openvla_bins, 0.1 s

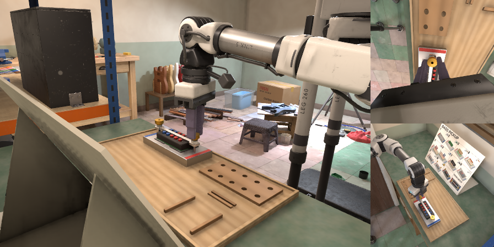R 23 19 668, -2 95 32, -52 27 -81, 23. Camera 316, 1 -95 -32

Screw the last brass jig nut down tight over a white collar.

128 128 128 128 128 128 89
